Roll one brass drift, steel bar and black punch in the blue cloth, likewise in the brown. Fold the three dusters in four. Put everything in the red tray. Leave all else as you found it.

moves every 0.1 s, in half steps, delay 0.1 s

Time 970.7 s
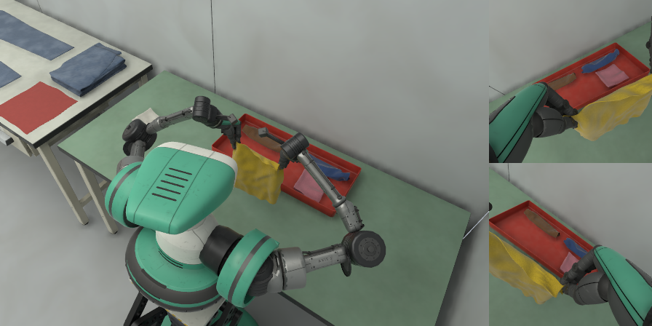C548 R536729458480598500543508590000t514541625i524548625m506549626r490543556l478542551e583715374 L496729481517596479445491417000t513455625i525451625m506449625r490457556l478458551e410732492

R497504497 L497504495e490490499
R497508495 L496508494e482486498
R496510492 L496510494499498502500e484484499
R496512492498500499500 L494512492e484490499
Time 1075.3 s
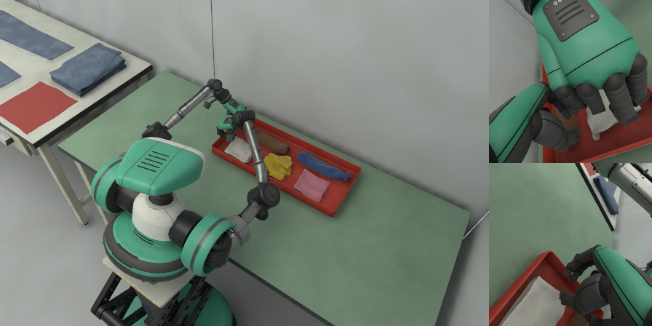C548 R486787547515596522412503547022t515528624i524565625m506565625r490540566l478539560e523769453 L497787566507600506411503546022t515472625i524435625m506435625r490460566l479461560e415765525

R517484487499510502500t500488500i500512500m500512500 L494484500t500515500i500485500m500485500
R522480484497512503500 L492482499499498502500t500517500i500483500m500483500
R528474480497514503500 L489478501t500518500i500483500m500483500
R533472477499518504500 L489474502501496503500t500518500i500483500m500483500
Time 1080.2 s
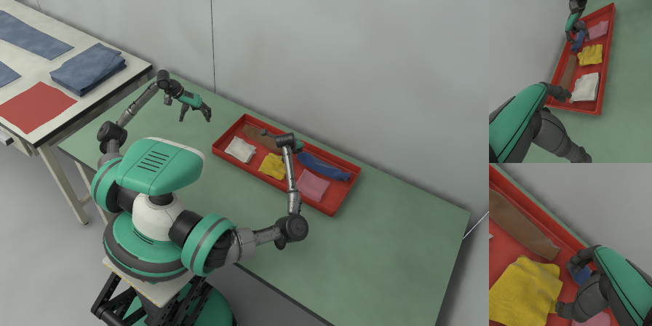C548 R552791524500600500549500587057t515511624i524583625m506583625r490540566l478539560e546774423 L452759546500600501401500490096t515511623i524396625m506396626r490460566l479461560e369766525

R499528502
R499528502
R500528500
R500528500
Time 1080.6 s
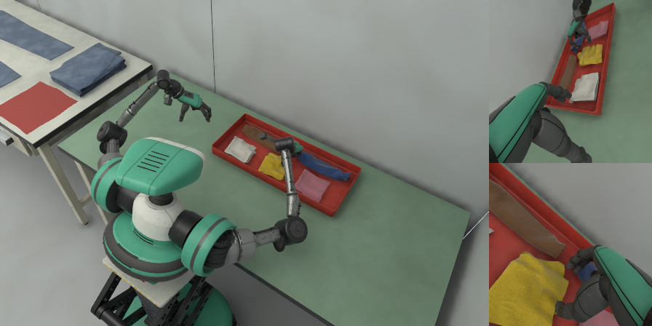C548 R552797525500600500549500587057t515511624i524583625m506583625r490540566l478539560e546777423 L452759546500600501401500490096t515511623i524396625m506396626r490460566l479461560e369766525

R500528500
R500530500
R500528500
R500522500
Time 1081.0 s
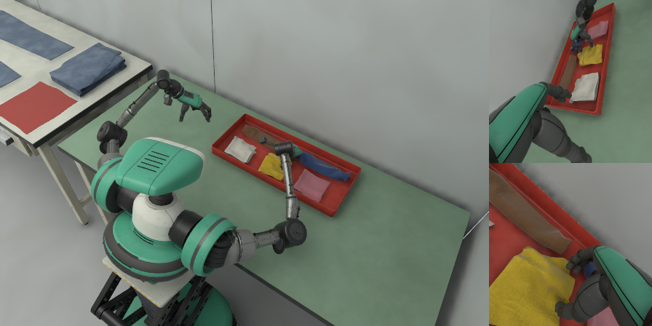C548 R552803525500600500549500587057t515511624i524583625m506583625r490540566l478539560e545779422 L452759546500600501401500490096t515511623i524396625m506396626r490460566l479461560e369766525

R500514500
R500506500
hold
hold
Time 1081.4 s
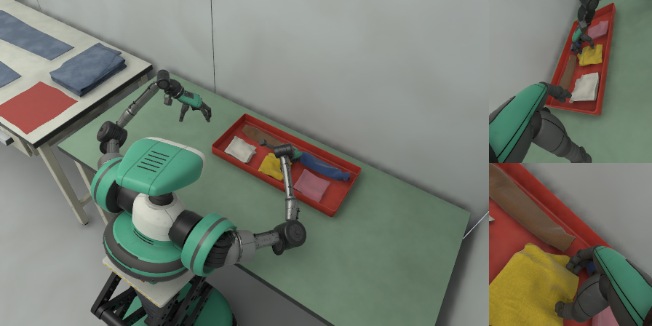C548 R552806525500600500549500587057t515511624i524583625m506583625r490540566l478539560e545781421 L452759546500600501401500490096t515511623i524396625m506396626r490460566l479461560e369766525

hold
Rt500507500i500495500m500495500
hold
Ri500495500m500495500
Rt500504500i500495500m500495500
Rt500503500i500495500m500495500
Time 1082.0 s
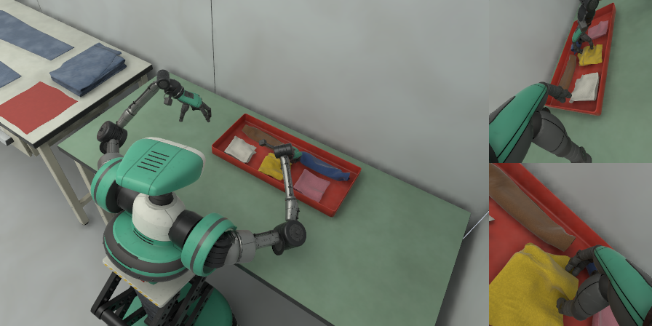C548 R552806525500600500549500587046t515517624i524578625m506578625r490540566l478539560e545781421 L452759546500600501401500490096t515511623i524396625m506396626r490460566l479461560e369766525

Rt500503500i500495500m500495500
Rt500503500i500495500m500495500
Rt500503500i500495500m500495500
Rt500504500i500495500m500495500
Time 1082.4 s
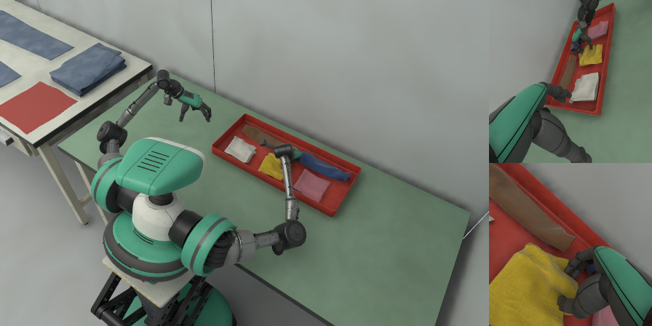C548 R552806525500600500549500587036t515520624i524572625m506571625r490540566l478539560e545781421 L452759546500600501401500490096t515511623i524396625m506396626r490460566l479461560e369766525

Ri500494500m500495500
Rt500504500i500494500m500495500
Rt500504500i500494500m500495500
Rt500504500i500494500m500495500
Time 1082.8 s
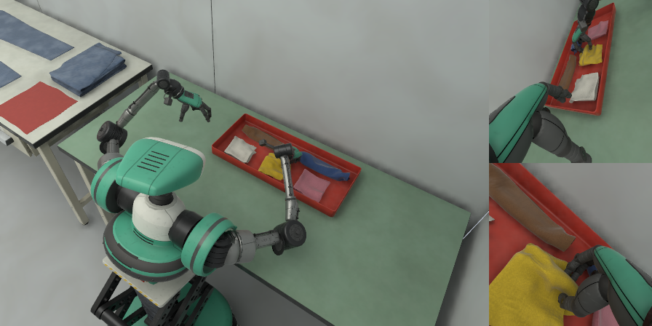C548 R552806525500600500549500587026t515524624i524565626m506565625r490540566l478539560e545781421 L452759546500600501401500490096t515511623i524396625m506396626r490460566l479461560e369766525

Rt500504500i500494500m500495500
Rt500504500i500494500m500495500
Rt500504500i500493500m500495500
Rt500504500i500493500m500495500
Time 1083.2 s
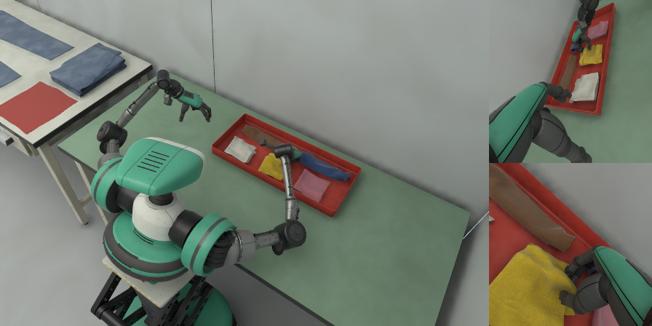C548 R552806525500600500549500587014t515529624i524558626m506558625r490540566l478539560e545781421 L452759546500600501401500490096t515511623i524396625m506396626r490460566l479461560e369766525

Rt500505500i499493499m500495500
Rt500505500i499493498m500495500
Rt500505500m500494500
Rt500505500m500494500
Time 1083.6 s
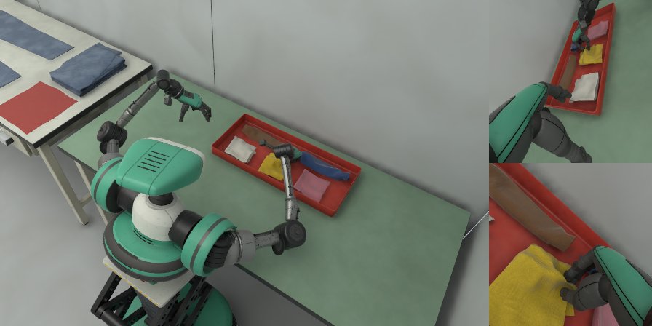C548 R552806525500600500549500587002t515534624i524550625m506552626r490540566l478539560e545781421 L452759546500600501401500490096t515511623i524396625m506396626r490460566l479461560e369766525

Rt500507499
Rt500506499
Rt502518494i498494497m499491494r500500499l501501499
Rt504531486i495487494m498484489r500500497l501500497
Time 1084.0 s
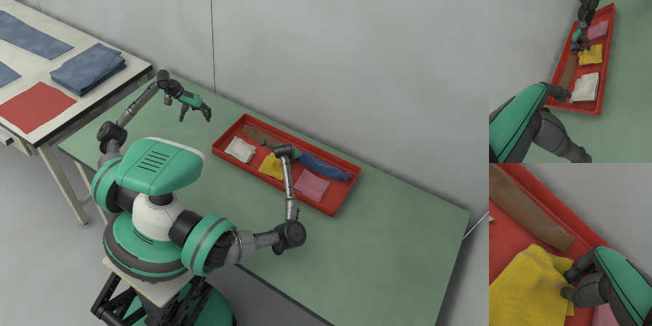C548 R552806525500600500549500587000t515535625i524549625m506550627r490540566l478539560e545781421 L452759546500600501401500490096t515511623i524396625m506396626r490460566l479461560e369766525

Rt505541478i494482491m497479486l501500497
Ri495481491r500500497l501500497
R502498501r500500497l501500497
hold
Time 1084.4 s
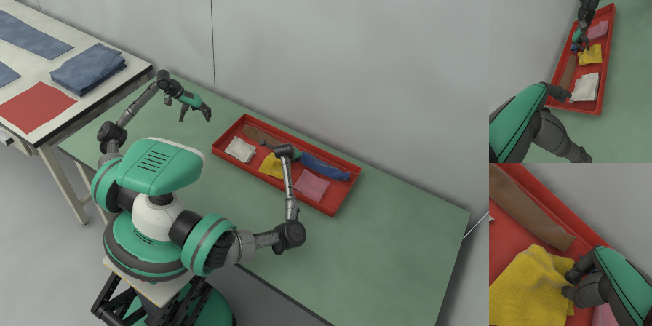C548 R552806525500600500549500587000t515537625i523548625m506549626r490540563l479539557e545781421 L452759546500600501401500490096t515511623i524396625m506396626r490460566l479461560e369766525

Rr500500497l500500498
Rl500500498
Rr500501497l500501498
R499498502l500501498
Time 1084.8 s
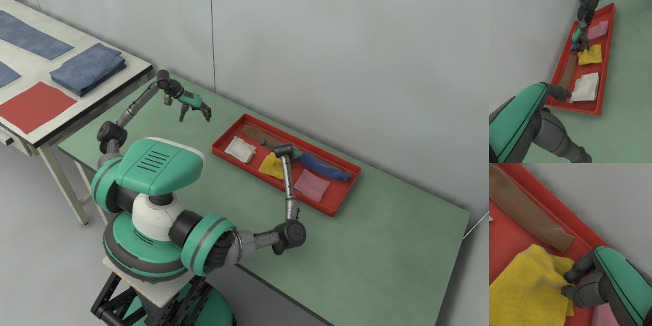C548 R552806525500600500549500587000t515537625i524548625m506548626r490540559l479539554e545781421 L452759546500600501401500490096t515511623i524396625m506396626r490460566l479461560e369766525

hold
Rr500501499l500501499
hold
Rr500501499l500501499
R502498501r499501499
Rr499501499
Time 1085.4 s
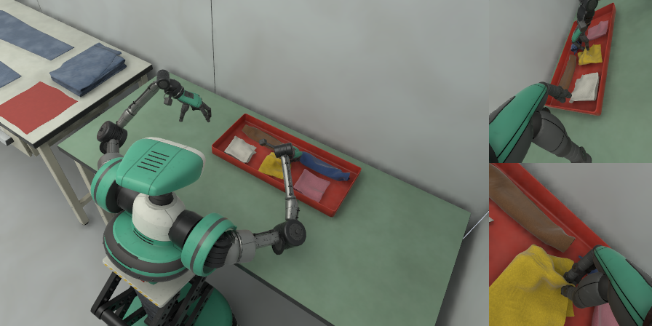C548 R552806525500600500549500587000t515537625i524548625m506548626r490541557l478541551e545781421 L452759546500600501401500490096t515511623i524396625m506396626r490460566l479461560e369766525

Rr500502499
hold
Rr500501500
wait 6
R501498503497500501500
R503496505495500503500
